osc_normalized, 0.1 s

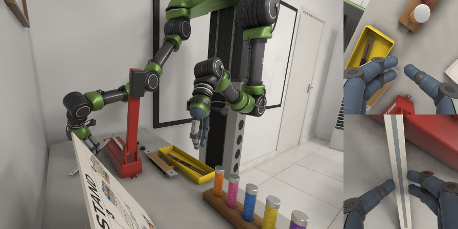R 616 -182 839, -32 5 -95, -40 90 18, 15, tips 0 -16 144, 12 16 146, -12 16 146. L 414 225 967, 0 0 -100, 94 34 0, 9, tips 0 13 145, 12 -12 146, -12 -13 146. Base. Camera 818 529 1176, -67 -71 -23, -73 68 2

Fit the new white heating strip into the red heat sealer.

[-0.001, 0.000, 0.059, 0.000, 0.000, 0.000, 0.99, 0.000, 0.000, 0.000, 0.000, 0.000, 0.000, 0.000, 0.000, 0.000, 0.000, 0.000, 0.000, 0.000, 0.000, 0.000, 0.85, 0.000, 0.000, 0.000, 0.000, 0.000, 0.000, 0.000, 0.000, 0.000, 0.000, 0.000, 0.000]
